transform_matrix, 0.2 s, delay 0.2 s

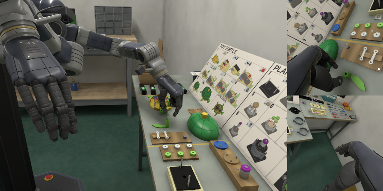R 494 -316 245, 0 0 -100, 89 -45 0, 96, tips 15 -12 123, 21 106 124, 4 106 125, -13 107 122, -28 104 102. L 627 135 64, -1 0 -100, -98 22 1, 11, tips 15 -28 124, 15 -66 126, 7 -44 74, -10 -40 66, -22 -39 60. Camera 755 -599 436, -28 88 -38, 95 32 3
right matrix: 0.453 0.892 -0.002 0.494 0.892 -0.453 -0.002 -0.316 -0.002 -0.001 -1.000 0.245; gripper: 0.096; thumb: 0.015 -0.012 0.123; index: 0.021 0.106 0.124; middle: 0.004 0.106 0.125; ring: -0.013 0.107 0.122; little: -0.028 0.104 0.102
left matrix: -0.221 -0.975 -0.005 0.627 -0.975 0.221 0.002 0.135 -0.001 0.006 -1.000 0.064; gripper: 0.011; thumb: 0.015 -0.028 0.124; index: 0.015 -0.066 0.126; middle: 0.007 -0.044 0.074; ring: -0.010 -0.040 0.066; little: -0.022 -0.039 0.060

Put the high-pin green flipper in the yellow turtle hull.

right matrix: 0.452 0.892 -0.002 0.494 0.892 -0.452 -0.002 -0.316 -0.003 -0.001 -1.000 0.245
left matrix: -0.228 -0.974 0.002 0.622 -0.974 0.228 0.003 0.128 -0.003 -0.001 -1.000 0.038; gripper: 0.012; middle: 0.007 -0.043 0.074; ring: -0.009 -0.040 0.065; little: -0.021 -0.039 0.059
